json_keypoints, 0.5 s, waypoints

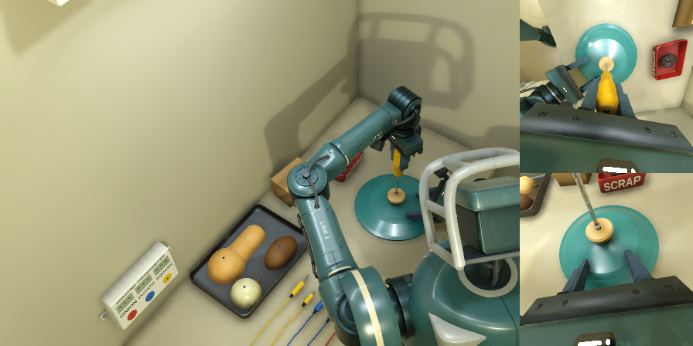R 465 -70 37, 50 56 -66, 74 -67 -1, 64. L 501 -29 201, 1 0 -100, 97 23 1, 27. Base. Camera -491 410 1552, 62 -6 -78, -23 -97 -11
{"right": {"points": [404.8, -137.0, 116.2, 434.2, -41.6, 37.6, 496.1, -97.8, 37.1]}, "left": {"points": [499.7, -29.2, 321.2, 523.6, -23.5, 201.4, 477.8, -34.2, 201.0]}, "base": [0.0, 0.0, 0.000]}

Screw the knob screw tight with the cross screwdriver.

{"right": {"points": [405.4, -136.3, 111.9, 433.7, -41.4, 32.3, 495.7, -97.7, 31.3]}, "left": {"points": [499.5, -27.4, 319.1, 505.4, -35.2, 199.1, 493.1, -19.5, 199.1]}}
